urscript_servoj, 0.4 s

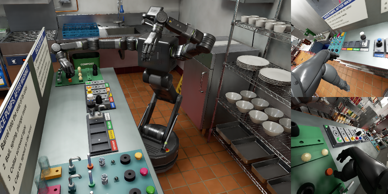R joints 84 66 -77 42 120 -103 -105, 429 -555 978, 0 1 -100, 8 100 1, 35, tips 15 22 124, 24 72 125, 6 72 125, -10 40 66, -22 39 59. L joints 129 43 -83 103 92 -97 60, 438 165 1275, 0 0 -100, -100 0 0, 96, tips 15 12 123, 21 -106 124, 4 -106 125, -13 -107 122, -28 -104 102. Torso joints 306. Base. Camera 1510 761 1705, -75 -43 -50, -50 86 2
servoj([1.4578, 1.1570, -1.3418, 0.7306, 2.0887, -1.7972, -1.8404]) # right
rq_move(162) # right
set_thumb([0.015, 0.022, 0.124]) # right
set_index([0.024, 0.072, 0.125]) # right
set_middle([0.006, 0.072, 0.125]) # right
set_ring([-0.010, 0.040, 0.066]) # right
set_little([-0.022, 0.039, 0.059]) # right
servoj([2.2474, 0.7497, -1.4523, 1.7934, 1.5980, -1.6852, 1.0469]) # left
rq_move(0) # left
set_thumb([0.015, 0.012, 0.123]) # left
set_index([0.021, -0.106, 0.124]) # left
set_middle([0.004, -0.106, 0.125]) # left
set_ring([-0.013, -0.107, 0.122]) # left
set_little([-0.028, -0.104, 0.102]) # left
set_torso([0.306])
set_base([0.000, 0.000, 0.0000])

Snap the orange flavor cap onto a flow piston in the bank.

servoj([1.4358, 1.0847, -1.3514, 0.5486, 2.0411, -1.8623, -2.0291]) # right
set_little([-0.021, 0.039, 0.059]) # right
set_base([0.000, 0.000, 0.0004])
